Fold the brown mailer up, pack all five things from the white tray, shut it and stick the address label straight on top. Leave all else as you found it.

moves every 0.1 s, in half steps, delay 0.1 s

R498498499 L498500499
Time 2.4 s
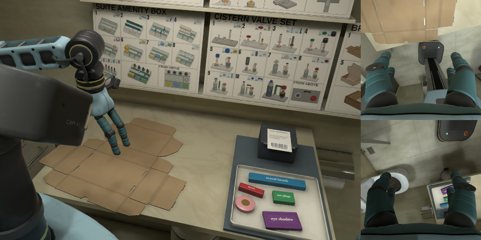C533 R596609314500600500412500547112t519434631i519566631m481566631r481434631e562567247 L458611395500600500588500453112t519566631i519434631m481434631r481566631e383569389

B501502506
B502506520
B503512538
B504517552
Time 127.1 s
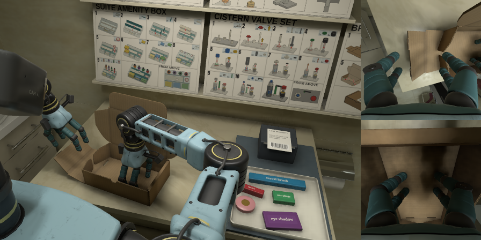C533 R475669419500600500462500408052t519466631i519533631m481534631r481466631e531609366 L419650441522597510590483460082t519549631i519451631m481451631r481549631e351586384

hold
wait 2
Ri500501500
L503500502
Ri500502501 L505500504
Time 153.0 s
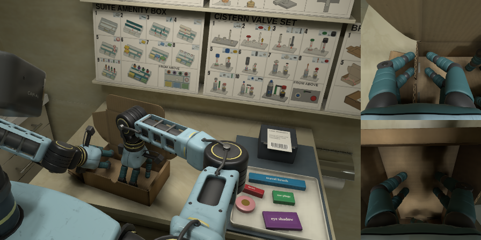C533 R475669418500600500462500407052t519466631i519534631m481534631r481466631e531608366 L446663438530561574593500462026t519521631i519478631m481477631r481519631e362593392

L510464500485500507500m500493500
Rt499499500 L509460501483500507500t500508500i500494500m500497500r500508500
L505462504478500504500t500512500i500489500m500496501r500512500
L501462506474502498500m500497501
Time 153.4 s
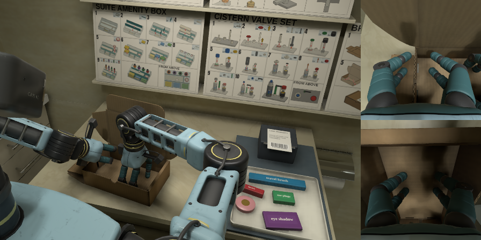C533 R475669418500600500462500408052t519466631i519534631m481534631r481466631e531608366 L447657438528567569593500463037t519527631i519474631m481462630r481526631e364587391

L496464509469504492500i500493500
L489464512464504489500
Rr500499500 L487466515463504486500m500501500
L485466514462504485500
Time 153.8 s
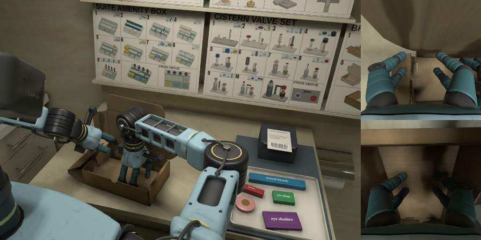C533 R475669418500600500462500408052t518466631i519534631m481534631r481466631e531608366 L446651439531577555592491462057t519537631i519464631m481459631r481536631e361582389

L485466514460506483500m500502500
L485468514462506485500m500503500
Rt501500500 L490478510474504488500
hold
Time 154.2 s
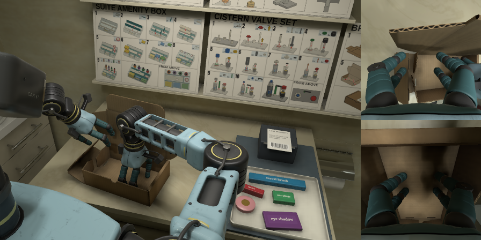C533 R475669418500600500462500408052t518466631i519534631m481534631r481466631e531608366 L443645441540585536589474464058t519537631i519463631m481461631r481537631e356583386

L502496501
L503500500497500500500
hold
hold
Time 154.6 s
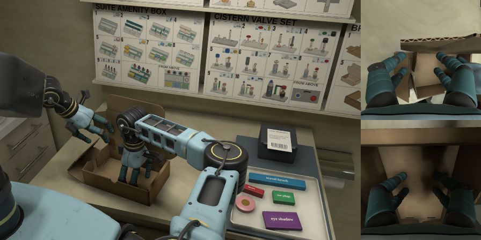C533 R475669418500600500462500407052t519466631i519534631m481534631r481466631e531608366 L443644442542586530588469464058t519537631i519463631m481462631r481537631e356584386

L500502500500500500500
L496502502500500497500t500506500i500494500m500495500r500506500
L469508512491500481500t500512500i500488500m500489500r500512500
L438516524481502464500t500505500i500495500m500495500r500506500e440554474
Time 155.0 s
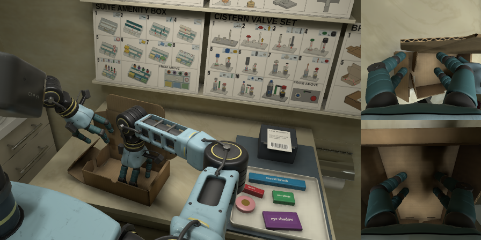C533 R475669418500600500462500407052t519466631i519534631m481534631r481466631e531608366 L443644442542586530588469465060t519538631i519462631m481462631r481538631e355584386

Rt499500500 L424526529475502450500t500507500i500492500m500492500r500508500e431568465
L431532527473504446500
Ri500503501 L456536520473504446500
L472540514472506447500
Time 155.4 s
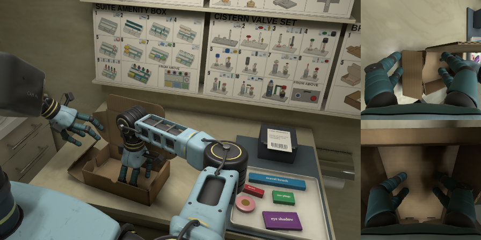C533 R475669418500600500462500408052t518466631i519534631m481534631r481466631e531608366 L432648445563575518577443469080t519548631i519453631m481452631r481547631e345594381

L483544510472506447500
L489544509473506448500
Rt500500501 L494532505483504463500
hold
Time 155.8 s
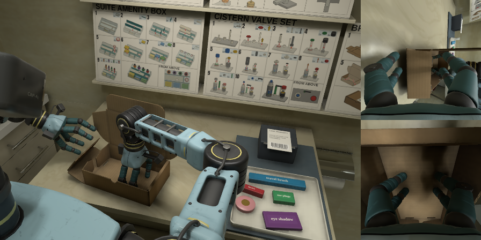C533 R475669418500600500462500408052t518466631i519534631m481534631r481466631e531608366 L428654447584554504554418479083t519550631i519451631m481451631r481549631e344606381

L502504501497502493500
Rt501500500 L503500500
hold
hold
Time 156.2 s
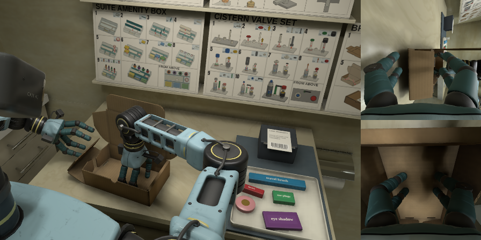C533 R475669418500600500462500407052t518466631i519534631m481534631r481466631e531608366 L428656448589546501546413482083t519550631i519451631m481450631r481549631e346610382

hold
hold
L515502496498498496500
L527504490497496490500
L535506486497496490500
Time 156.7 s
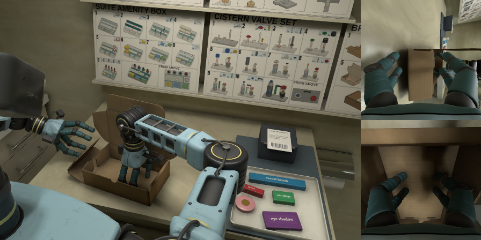C533 R475669418500600500462500407052t519466631i519534631m481534631r481466631e531608366 L429656447589545501545412482083t519550631i519451631m481450631r481549631e346610382

Rm500498500 L535502486499498492500
L531496488500498497500
L528488488502498501500
L527480490505496506500
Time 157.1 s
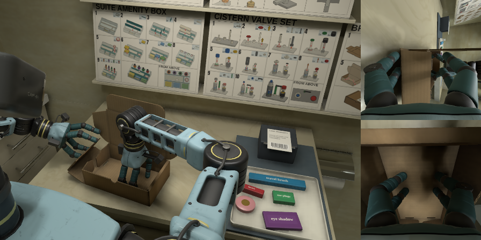C533 R475669418500600500462500407052t519466631i519534631m481534631r481466631e531608366 L435656445591542502541410484083t519550631i519450631m481450631r481549631e346611382

L525478489506496509500
L524478490506496509500
Rr500500501 L519480491504498508500
Rr500500501 L511488495504498505500m500501500
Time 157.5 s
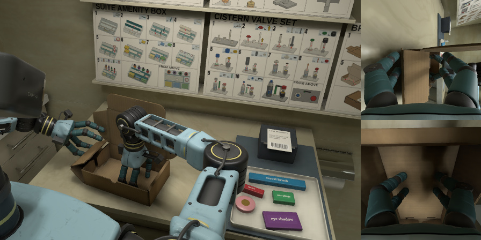C533 R475669418500600500462500407052t519466631i519534631m481534631r481466631e531608366 L439653443589546506546413482083t519550631i519450631m481449631r481549631e345609382

Rr500500501 L503494500502500504500m500502500
Rt500500501r500500501 L495502504
Rr500501500 L487504508500500503500t500494500i500505500m500501500r500495500
Rr500500499 L484506508t500488500i500511500m500499500r500489500
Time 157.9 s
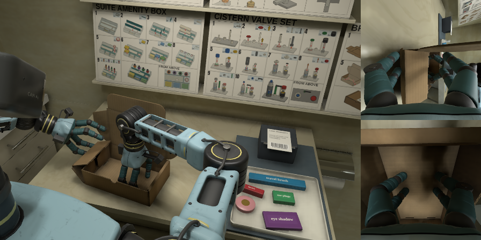C533 R475669418500600500462500407052t519466631i519534631m481534631r481466631e531608366 L439652443588548507548415481083t519549631i519451631m481450631r481549631e345607381

Rt499500500r500500499 L485506507500500503500t500489500i500511500r500489500
L491506506500500503500t500497500i500505500m500508500r500496500
L496506502502500504500t500489499i500518498m500525499r500483498
L499506502502500504500t500498500i500503500m500509500r500497500
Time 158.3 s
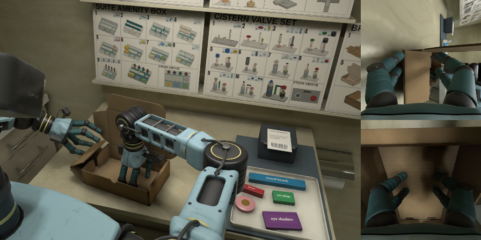C533 R475669418500600500462500408052t519466631i519534631m481534631r481466630e531608366 L436653444587549507549415481062t519539631i519460631m481453631r481539631e344607381

Rm500498501r500500501 L500506500t500495499i500506499m500505500r500494499
L499506502500500503500t500503500i500495500m500500499r500505500
Rt500499501 L500506500500500503500m500501500
L500506500502500504500
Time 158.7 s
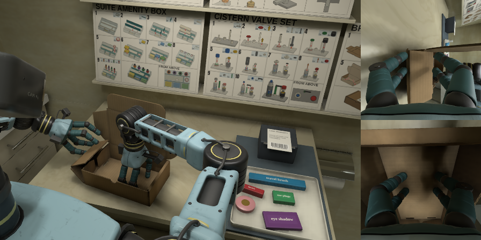C533 R475669418500600500462500408052t518466631i519534631m481534631r481466631e531608366 L436654445586551507551416480053t519535630i519466631m481462631r481534631e344607381

Rt500499500 L500506500502500504500
L499506502
L499506502500500503500e502494501
L502506501500500503500e502492501
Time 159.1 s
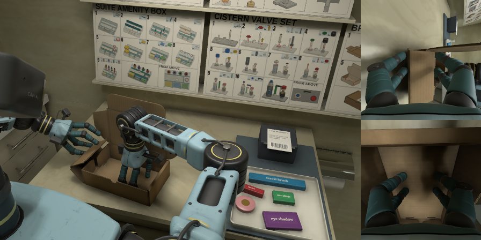C533 R475669418500600500462500408052t519466631i519534631m481534631r481466631e531608366 L435655445585552508552417479057t519536631i519463631m481463631r481537631e344607381

L502502501
Ri500502501
Rm500498500
hold
Lt500499500i500501500r500499500
L507500497500498497500t500493500i500510499m500510499r500490499
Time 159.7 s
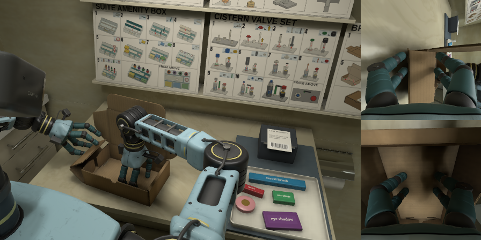C533 R475669418500600500462500408052t519466631i519534631m481534631r481466631e531608366 L435655445585553508553418479057t519536631i519463631m481463631r481537631e345606381

L511500495t500495500i500505500m500505500r500495500
L515500493501496498500t500499500i500501500m500501500r500499500
L519498491504496501500t500494499i500509498m500510498r500491498
L520496490508494506500t500487497i500520495m500521495r500480495
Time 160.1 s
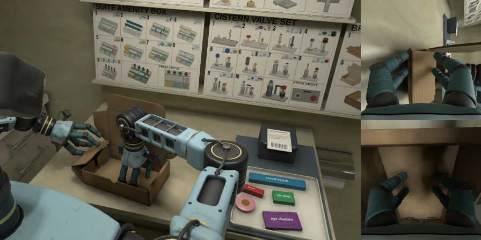C533 R475669418500600500462500408052t519466631i519534631m481534631r481466631e531608366 L437655444585552510553418479048t519532631i519468631m481467631r481532631e344606381

L521496491512492514500t500487497i500520495m500521495r500480495
L521494491515492523500t500503501i500495502m500497501r500505502
Rr500501500 L524496490519492529500m500489503
Rt500500501 L525498489523492534500m500486504
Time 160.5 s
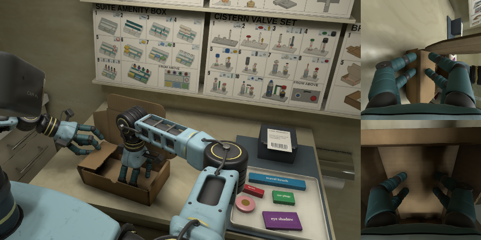C533 R475669418500600500462500408052t519466631i519534631m481534631r481466631e531608366 L440655443579558517561424476028t519524629i519480629m481479629r481520629e344603381

Rm500499500 L525498489523492536500t500502501i500495501m500491502r500505501
L524500488525492538500e535428516
L524502488525494538500m500499500e540436517
L524506488525496538500t500494499i500510498m500513497r500490498e543454519
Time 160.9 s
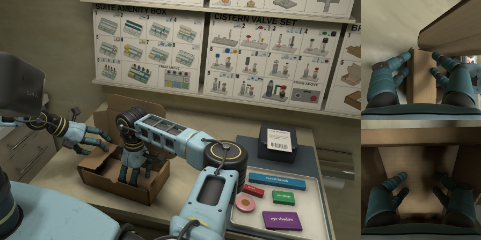C533 R475669418500600500462500408052t519466631i519534631m481534631r481466631e531608366 L443655441564570530576443470040t519528631i519472631m481466632r481528631e348591383

L521506491523496539500t500485496i500523493m500527492r500476493e546466521
L519508494523496539500t500478492i500534485m500539485r500465485e545484523
L515510496522496538500t500486494i500523490m500528489r500476489e542496523
L514510495521498535500t500508504i500487505m500499502r500511504e539498521
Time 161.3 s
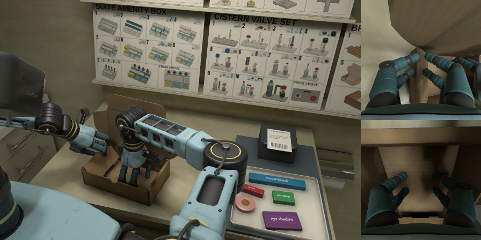C533 R475669418501600500462500408052t519466631i519534631m481534631r481466631e531608366 L445657440546578542588467465002t519510626i519493625m481481629r481508626e355585386

Rt499499500 L513510492519498531500t500507507i500486507m500494503r500513507e542496521
L509516494520498527500t500505505i500488506r500511506e537494517
L500526500519498521500t500498501r500505502
Rr500499500 L496534502517498517500t500495500
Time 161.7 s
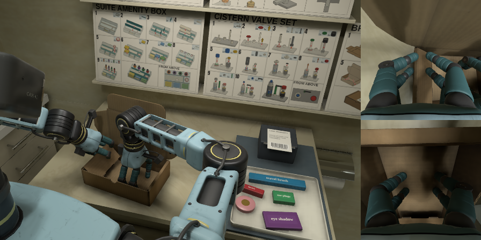C533 R475669418500600500461500408052t518465631i519534631m481533631r481466631e530608366 L446657439532578553592488463012t519516631i519488627m481477631r481518631e362584389

L493536503515498513500
Rm500500501 L494538501510498510500t500495500
Rt500501500 L494538501504500508500t500495500
Ri500504501 L496536499t500495500
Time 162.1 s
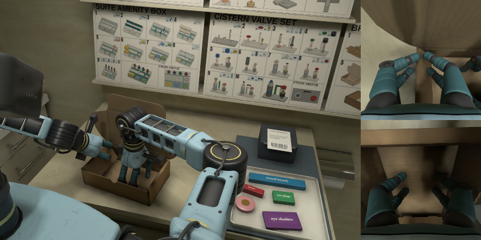C533 R475669418500600500461500408052t518465631i519533631m481533631r481466631e530608366 L446658440526573563593499463004t519511631i519491625m481477631r481521631e364584391

Rm500501501 L497534498495500504500t500495500
L497534498t500499500i500490506m500502500r500498500
Rt500502500 Lt500494497i500500503m500513496r500487496
L495536496498498499500t500486491i500513496m500527489r500474488
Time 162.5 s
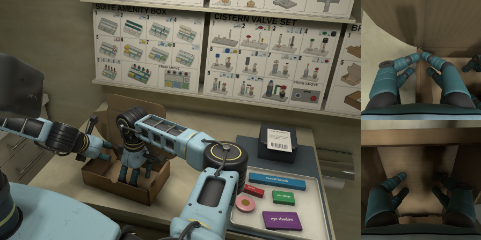C533 R475669418500600500461500408052t518465631i519533631m481533631r481466631e530608366 L446658440526572565593501462000t519507631i519491625m481478631r481520631e365585391

Ri500505501 L494538495506498495500t500479485i500523488m500535480r500464479
Rm500502500 L493538493514500491500t500480487m500528484r500471483
Rt500502500 L495538489515500489500i500521489r500476485
L495538489510500490500t499484491r500477486e482550501
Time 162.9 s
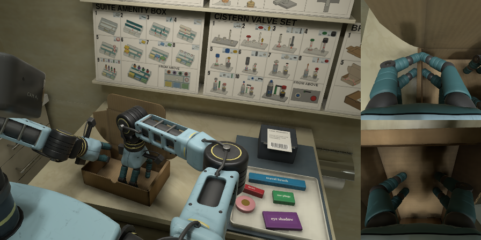C533 R475669418500600500462500408052t518466631i519534631m481534631r481466631e531608366 L445658440529564571593500462000t520502627i519493625m481488628r481508627e363587391

L496536492502498494500e486546502
Rm500501501 L496536492497498498500
hold
hold
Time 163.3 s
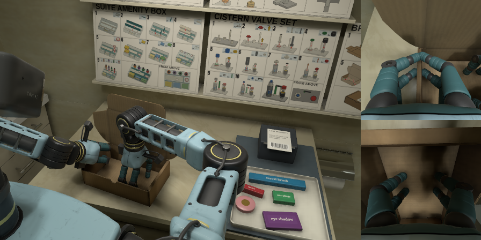C533 R475669418500600500462500408052t518466631i519534631m481534631r481466631e530608366 L445659440531558575593499462000t520502628i519493626m481488628r481507627e360593391

Rt500502501
Rr500499501
Lt498485491i500520488m500524487r500480488
Lt498487493i500517491m500521490r500483491
Rm500501501 Lt498489493i500515492m500519491r500485492
Lt499490494i500513493m500517492r500487493
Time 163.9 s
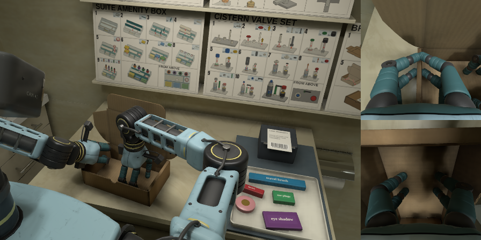C533 R475669418500600501462501408052t518466631i519534631m481534631r481465632e531608366 L445659440531558575593499462000t520502628i519493626m481487628r481507627e360593391

Rr500500499 Lt499491495i500512494m500516493r500488494
Li500511495m500515494r500489495
Lt499492496
Rt501501500 Li500510495m500514494r500490495
Lt499493496i500509496m500513495r500491496
L495538494t499495497i500507497m500511496r500493497
L495540494t499496498i500505498m500509497r500495498
Rt500501499 Li500504498
L496542492t499496499i500503499m500508498r500496499
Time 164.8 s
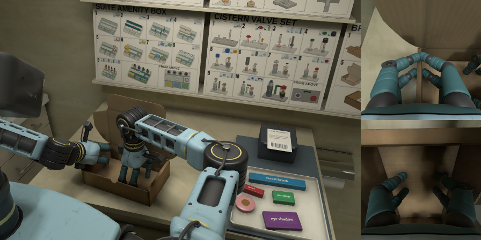C533 R475669418500600500462500407052t519466631i519534631m481534631r481466631e531608366 L445659440531558576593499462000t520502628i519493626m481487628r481508627e360593391

Rm500502500 Lt499497499m500507498
Li500503500r500497499
Ri500504502
Rt500500501r500500501
Li500502500m500507498
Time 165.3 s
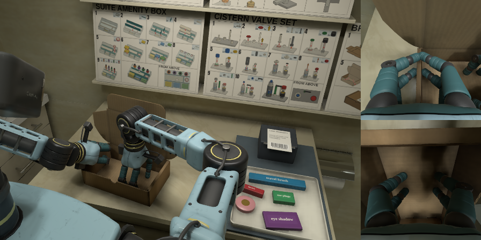C533 R475669418500600500462499408051t519466630i519534631m481534631r481465631e530608366 L445659440531557576593499462000t520502628i519493626m481486628r481508627e360593391

Rr500501501 Lt499498499i500501500m500506498r500498499
Li500500501m500505499r500499500
Ri500505501 L497540493t499499499i500499501m500504499r500500501
L499540492m500503499
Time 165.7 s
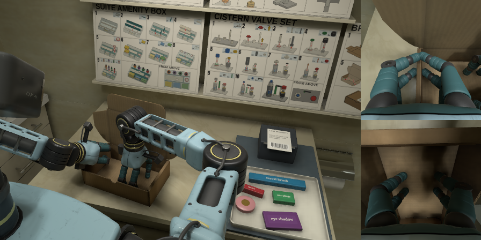C533 R475669418500600500462500408051t519466631i519533631m481535631r481465631e530608366 L445659440531557576593499462000t520502628i519493626m481486629r481509627e360594391

Lt499499500i500498502
L499540492m500503499r500500499
Ri500505501 Lt499500500r500500499
hold
